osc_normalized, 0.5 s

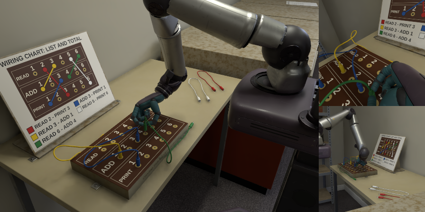R 429 131 71, -36 61 -71, 87 49 -2, 1, tips 16 36 106, 18 59 108, 6 45 63, -10 43 56, -22 42 50. Base. Camera 4 734 612, 44 -73 -52, -85 -52 0

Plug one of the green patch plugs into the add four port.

[0.000, 0.003, -0.035, 0.000, 0.000, 0.000, 1.00, 0.009, -0.005, -0.001, 0.000, 0.000, 0.000, 0.000, 0.000, 0.000, 0.000, 0.000, 0.000, 0.000, 0.000, 0.000, 0.000, 0.000, 0.000]
